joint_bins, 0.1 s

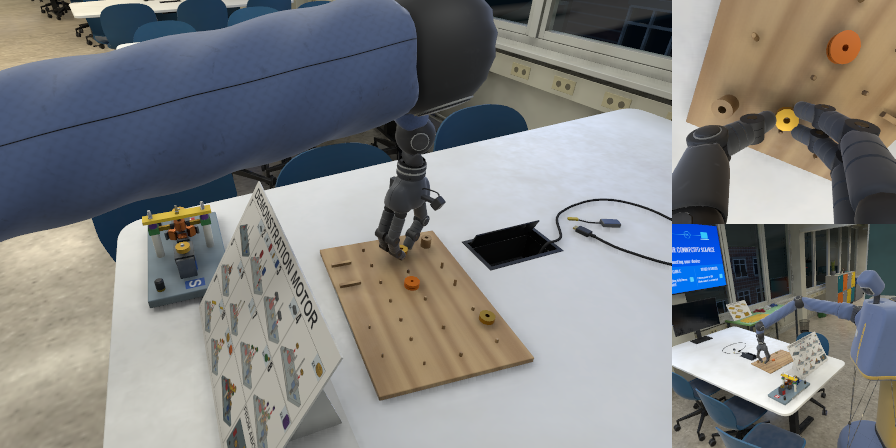R joints 102 38 -125 74 -66 17 -35, 898 -422 42, -3 1 -100, -95 32 3, 19, tips 0 -21 176, 15 21 178, -15 20 178. Torso joints 621. Base. Camera 123 -710 650, 71 42 -56, 51 -86 -1

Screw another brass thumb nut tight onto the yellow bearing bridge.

131 128 128 132 127 128 123 6 128 128 128 128 128 128 128 128 128 128 128 128 128
